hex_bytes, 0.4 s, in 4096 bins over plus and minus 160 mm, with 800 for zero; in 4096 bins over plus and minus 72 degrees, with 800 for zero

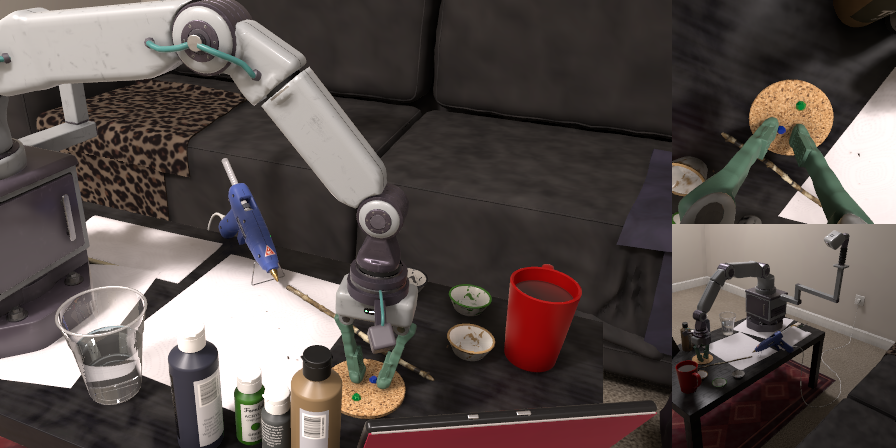R 58 482 558, 0 100 1, -96 0 26, 17. Camera 502, 1 45 89, 100 -3 0

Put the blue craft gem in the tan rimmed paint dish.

78E9D17FB7FF805A8BD5B
